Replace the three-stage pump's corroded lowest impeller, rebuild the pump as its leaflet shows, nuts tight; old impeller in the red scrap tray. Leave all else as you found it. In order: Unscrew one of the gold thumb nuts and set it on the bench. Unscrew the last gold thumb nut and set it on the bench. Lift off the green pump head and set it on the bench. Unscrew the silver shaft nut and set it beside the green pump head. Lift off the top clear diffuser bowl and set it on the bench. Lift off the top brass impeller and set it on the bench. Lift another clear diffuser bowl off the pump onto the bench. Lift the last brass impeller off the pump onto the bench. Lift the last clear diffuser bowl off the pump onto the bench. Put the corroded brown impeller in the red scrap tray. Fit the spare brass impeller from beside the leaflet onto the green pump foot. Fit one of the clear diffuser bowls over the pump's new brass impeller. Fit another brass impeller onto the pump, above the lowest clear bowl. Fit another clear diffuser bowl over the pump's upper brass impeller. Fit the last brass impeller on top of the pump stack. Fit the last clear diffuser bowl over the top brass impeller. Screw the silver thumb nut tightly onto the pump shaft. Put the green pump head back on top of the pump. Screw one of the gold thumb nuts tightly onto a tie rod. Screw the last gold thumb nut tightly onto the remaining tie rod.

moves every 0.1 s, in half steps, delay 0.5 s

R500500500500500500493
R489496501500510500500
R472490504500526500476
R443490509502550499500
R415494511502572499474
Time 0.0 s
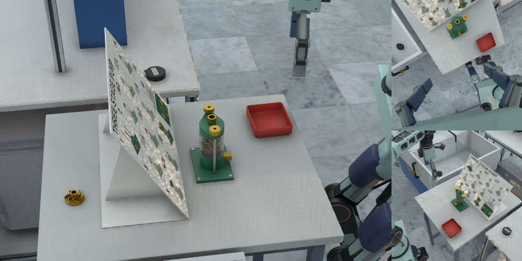C538 R547678530500600500509500600138e621612579

R395502513500586500500
R392510516500592500469
R401530516499592503500
R415558511499592503477
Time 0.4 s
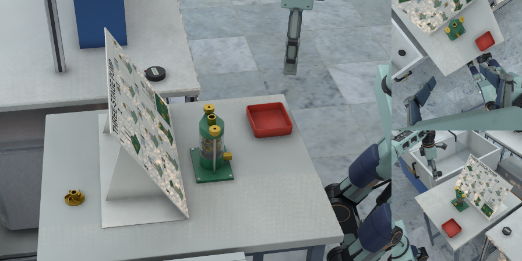C538 R541676531500600500529500596114e616613576

R433582507501594502500
R451598507501594502471
R472604504499592503500
R486606503499592503482
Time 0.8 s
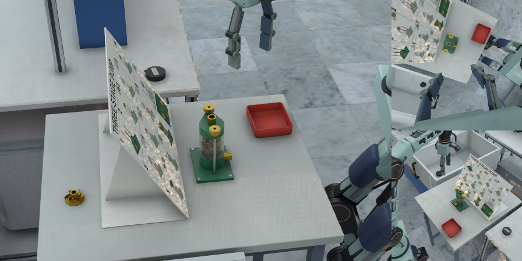C538 R518679534501600500583499556078e599620568

R494596501501582502500
R497582499501568502500
R500558500501546502500
R501536502501522502500
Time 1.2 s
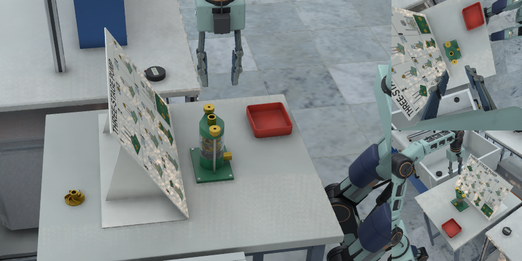C538 R507699536501600500599499488043e590625563

R500518500
R502506499
hold
R500500500
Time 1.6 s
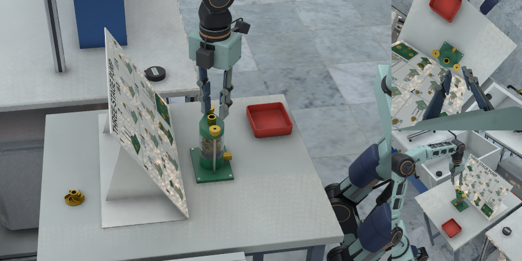C538 R506717536500600500581500441033e588628559

hold
R500508500
R500518500
R501526497500498500500
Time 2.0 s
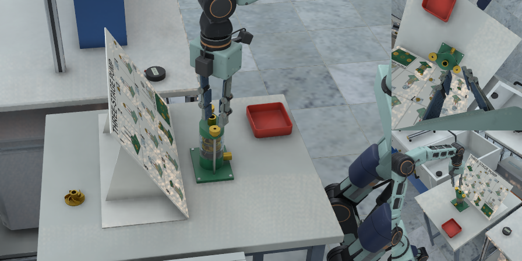C538 R506719536500600500579500439033e589628558

R501528497
R500524500
R500518500
hold
R500502500
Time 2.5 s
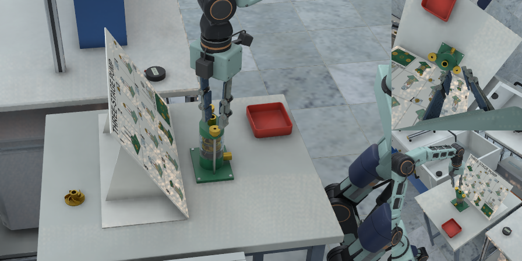C538 R506722536500600500579500439033e588628558

R500500500500500500481
hold
hold
hold
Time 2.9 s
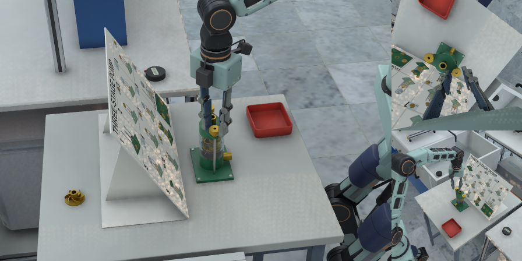C538 R506726536500600500580500440033e587629557

hold
hold
hold
hold
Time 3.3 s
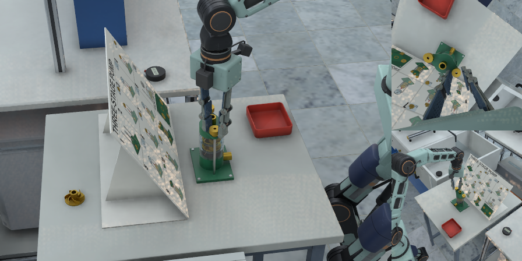C538 R506727536500600500580500440025e587629557

R502500499500460500500
R500500500499420498500
R500500500499400498500
R502500499497394499500
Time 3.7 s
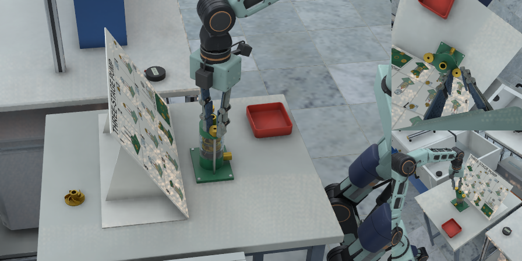C538 R506727536500600500580500440024e587629557

R502500499497392499500
R502500499499392498500
R502500499499390498500
R500500500499390498500
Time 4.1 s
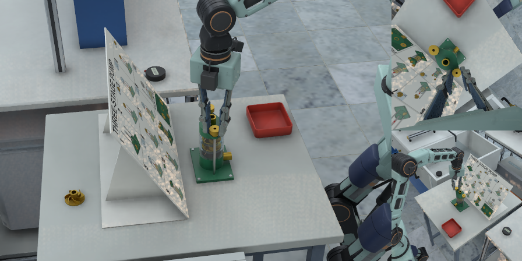C538 R506727536500600501599500484024e586629560

R500500500499392498500
R500500500499390498500
R500500500499390498500
R500500500499390498500
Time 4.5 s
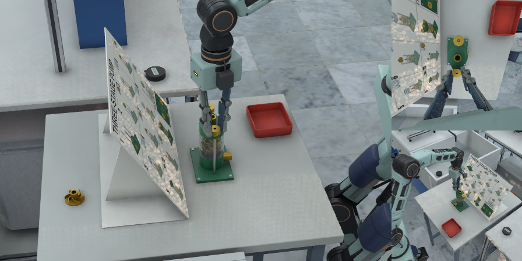C538 R506727536499600500578500562024e584628565

R500498500499392498500
R500498500500392500500
R499498498500392500500
R499498498499390498500
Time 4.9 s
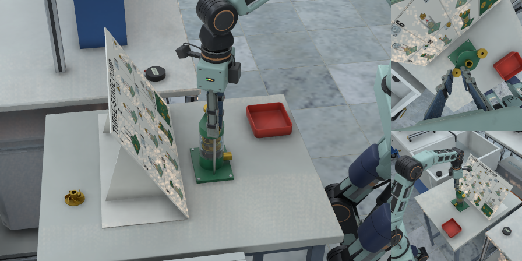C538 R506727536500600500507500600024e583628569

R499498498497392499500
R499498498497392499500
R499498498499392498500
R499498498499392498500
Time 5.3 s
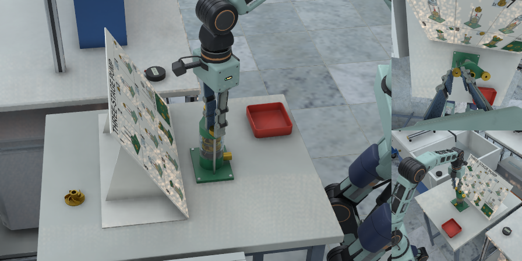C538 R506727536500600501431500573024e581629574

R499498498499390498500
R499498498499390498500
R501498497499390498500
R501498497499394498500
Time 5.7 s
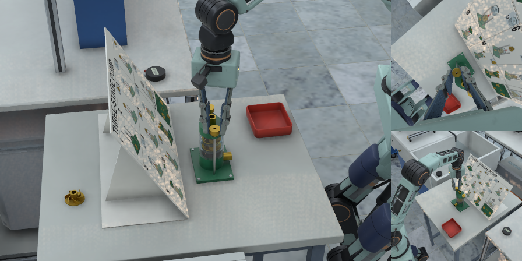C538 R506727536500600500400500499024e579629578

R501498497499400498500
R501498497499414498510
R501498497499450498506
R499498498500482500500
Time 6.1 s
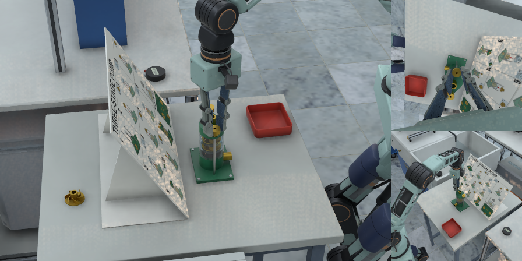C538 R506727536500600500433500426024e576631583

hold
R500502500500508500500
R500502500499540498500
R502500499500576500500
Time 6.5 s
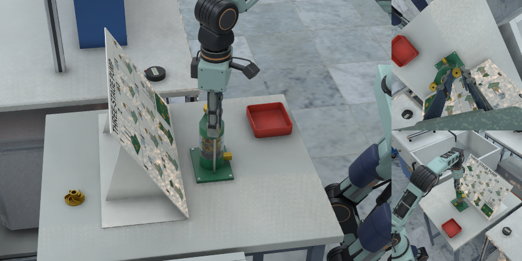C538 R506726536500600500487500401032e574633587

R501500502500596500500
R501500502500606500500
R500500500500608500500
R500500500500610500500
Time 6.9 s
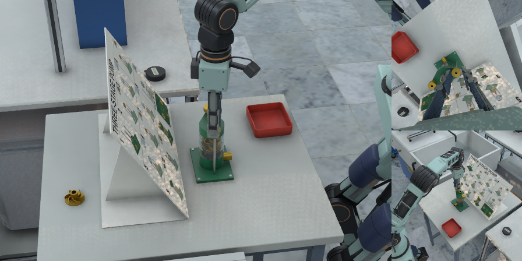C538 R506727536500600500476500403030e574633586

R500500500500610500500
R500500500502608499500
R500500500502608499500
R500500500500608500500
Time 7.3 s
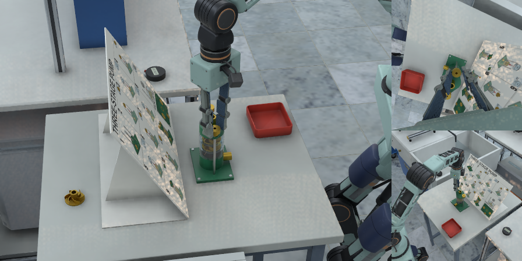C538 R506727536500600500415500447030e577630581

R501500502500610500500
R500500500502610499500
R500500500502608499500
R500500500500608500500
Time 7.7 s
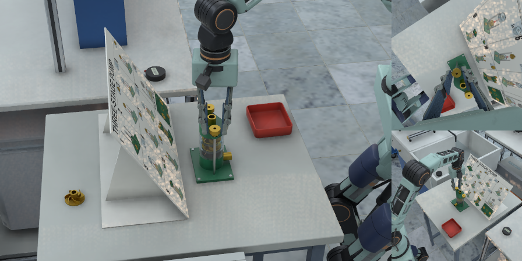C538 R506727536500600500404500527030e579629576

R500500500501610502500
R500500500503608501500
R500500500500610500500
R500500500500608500500
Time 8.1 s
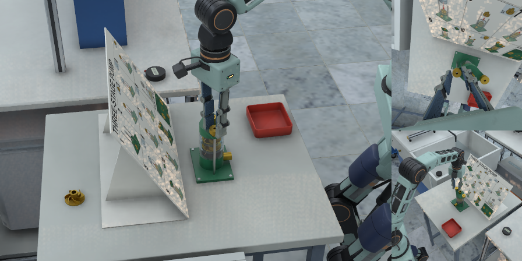C538 R506726536500600500455500589030e581629572

R501500502500608500500
R500500500500610500500
R500500500500610500500
R500500500502608499500
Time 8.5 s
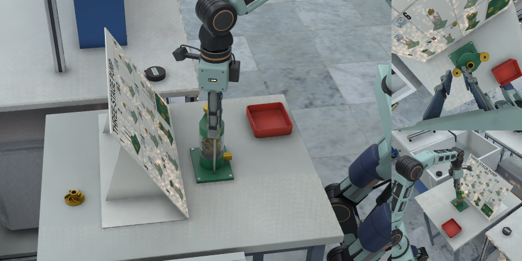C538 R506726536500600500535500594030e583628567

R500500500502608499500
R500500500502606499500
R500500500500598500500
R500500500501584502484
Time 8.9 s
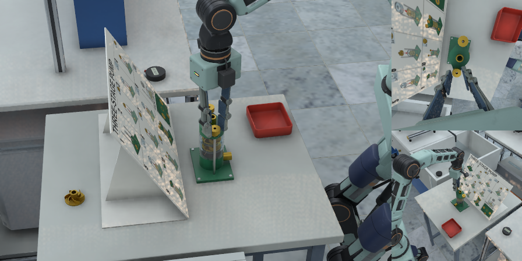C538 R506726536500600499593500537030e585628563

R500500500501550502500
R502502499500518500500
hold
hold
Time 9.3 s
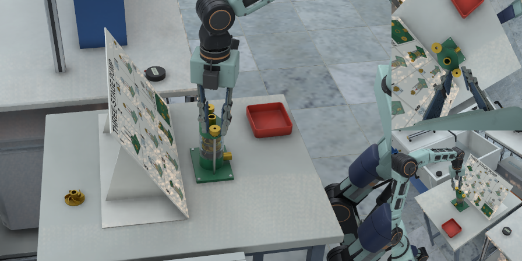C538 R506726536500600499591499460030e586629559

hold
hold
hold
R500502500502460499500
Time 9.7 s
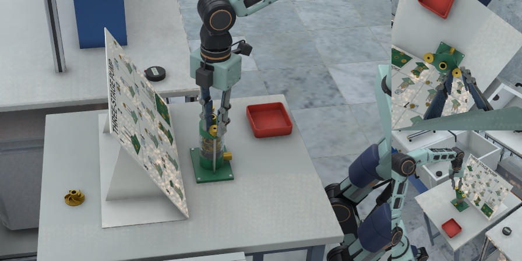C538 R506726536500600500579500439025e587629557

R500500500500420500500
R500500500500402500500
R500500500499394498500
R500500500499390498500
R500500500499390498500
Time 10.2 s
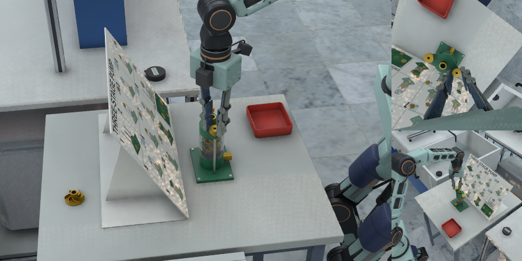C538 R506726536500600500582500443024e587629558

R500500500499390498500
R500500500499392498500
R500500500499392498500
R500500500499392498500
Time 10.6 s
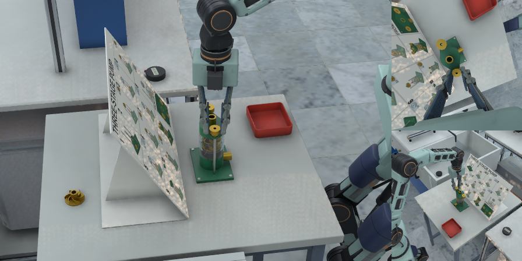C538 R506726536500600500599500515024e585628562

R499500498500392500500
R499500498500390500500
R499500498497390499500
R499500498497392499500
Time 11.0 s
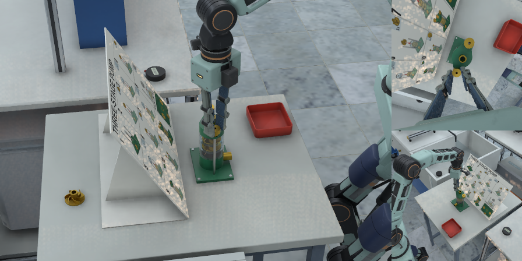C538 R506726536500600500556500583024e584628567

R499500498499392498500
R499500498499390498500
R499500498497392499500
R501500497497392499500
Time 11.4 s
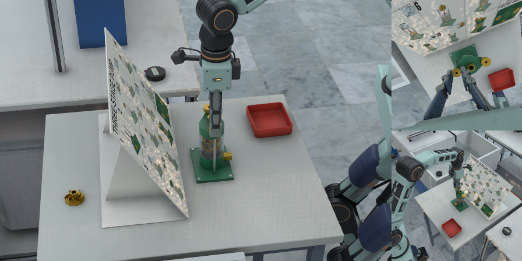C538 R506726536500600500477500597024e582628571

R501500497497392499500
R501500497499392498500
R501500497499392498500
R501500497499390498500
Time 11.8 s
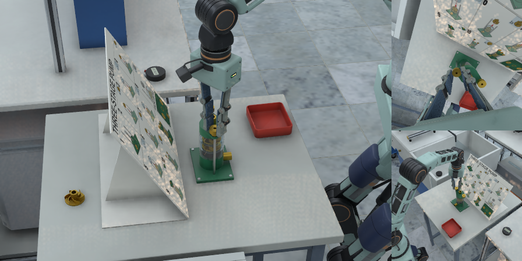C538 R506726536500600501412499548024e580629576

R501500497499390498500
R501500497499392498500
R501500497499400498500
R501500497499416498510
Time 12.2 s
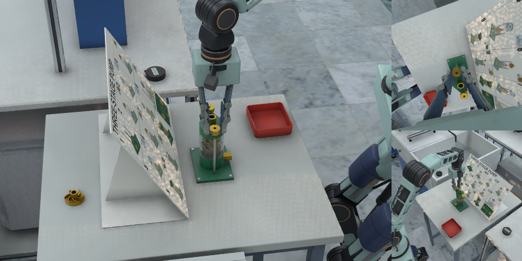C538 R506726536499600500405500469024e578630580

R501500497500450500505
R500500500500482500500
hold
R500500500500508500500
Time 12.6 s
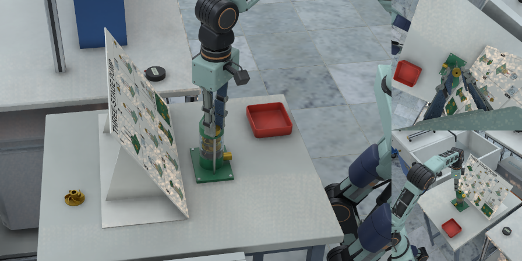C538 R506726536500600500458500409024e575632585

R500500500500540500500
R500500500500576500500
R500500500500596500500
R500500500500606500500
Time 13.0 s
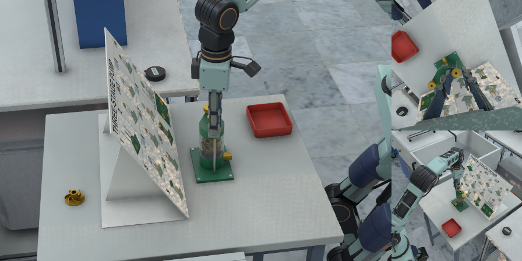C538 R506726536500600500489500401029e574632587

R500500500500608500500
R500500500502608499500
R500500500502608499500
R500500500500610500500
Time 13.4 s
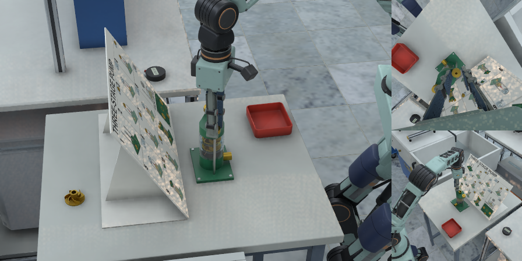C538 R506726536500600500451500413029e576631584

R500500500500610500500
R500500500500608500500
R500500500503610501500
R501500502502610499500
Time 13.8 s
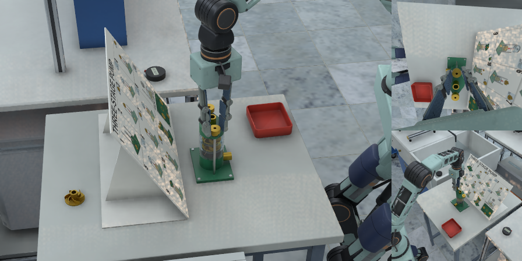C538 R506726536500600500403500476029e578630579

R500500500500608500500
R500500500500608500500
R500500500500608500500
R500500500502608499500
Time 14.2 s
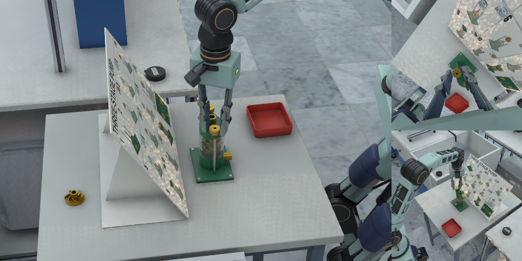C538 R506726536500600500417500555029e581629574

R500500500502608499500
R500500500501608502500
R501500502501610502500
R501500502500610500500
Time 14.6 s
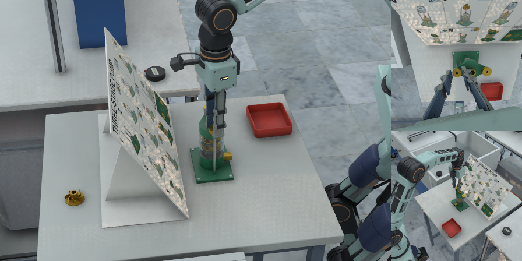C538 R506726536500600500484500599029e582628570

R500500500500608500500
R500500500502608499500
R500500500502608499500
R500502500500608500500
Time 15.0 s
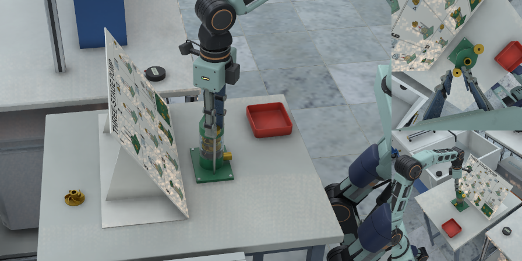C538 R506726536500600500562500578029e584628565

R500502500500600500500
R500500500502586499500
R500500500503552501500
R500500500501518502500
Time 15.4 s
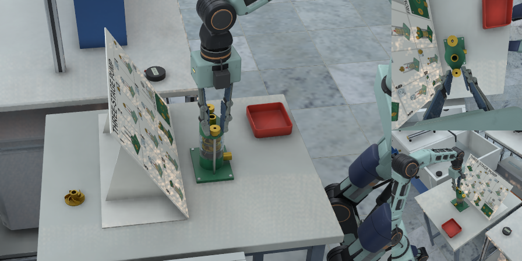C538 R506726536500600500600500508029e586629560

hold
R500500500500500500484
hold
hold
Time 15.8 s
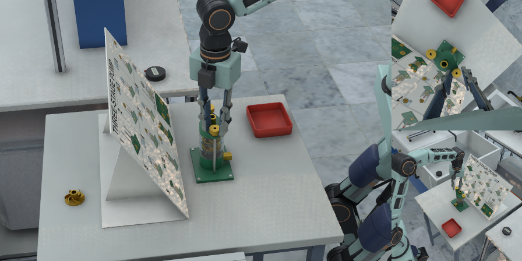C538 R506726536501600500582500442029e587629557

hold
hold
hold
hold
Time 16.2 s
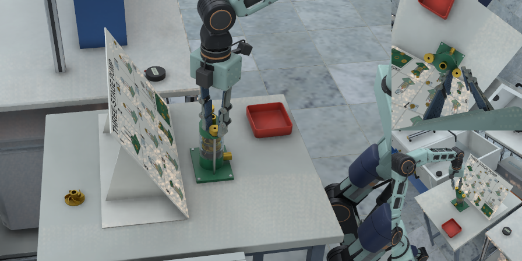C538 R506726536500600500580500439026e587629557

hold
R500500500500460500500
R500500500500420500500
R500500500499400498500
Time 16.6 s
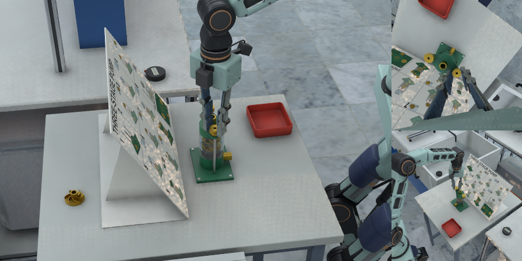C538 R506726536500600500580500440025e587629557

R500500500499394498500
R500500500497392499500
R502500499499392498500
R501500497499392498500
R501498497499394498500
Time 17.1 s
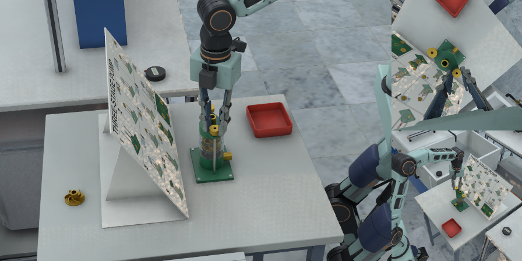C538 R506726536500600500597500475025e586629560

R501498497499390498500
R502498499499390498500
R502498499499390498500
R502498499499392498500
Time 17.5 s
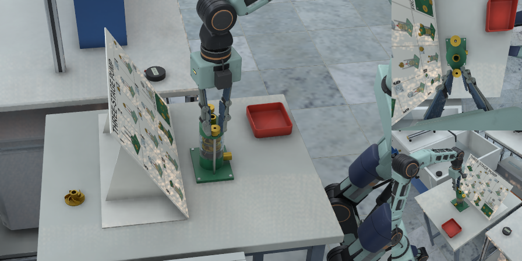C538 R506726536500600500584500554025e585628564

R501498497499392498500
R501498497499390498500
R501498497499390498500
R502498499497392499500
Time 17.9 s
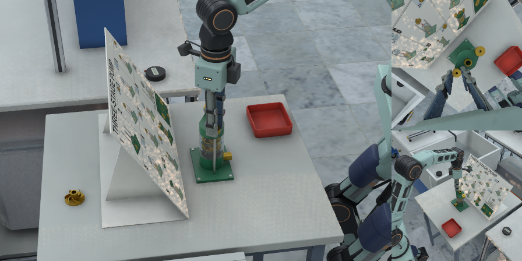C538 R506726536500600500518500598025e583628569

R502498499497392499500
R501498497499392498500
R501498497499390498500
R501498497499390498500
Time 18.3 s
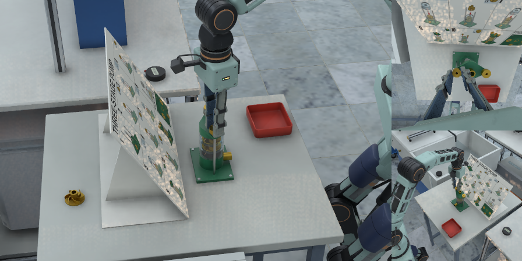C538 R506726536500600501439499580025e581629573

R499498498499390498500
R499498498499392498500
R499498498499392498500
R499498498499394498500
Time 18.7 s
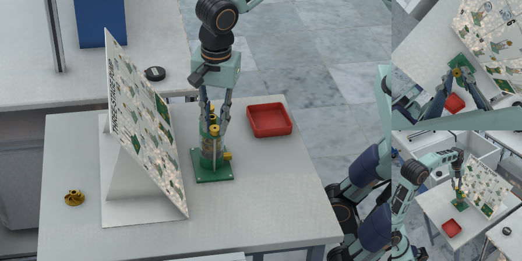C538 R506726536500600501400500510025e579629578

R499498498499402498500
R499498498499414498510
R499498498500450500505
R499498498500484500500
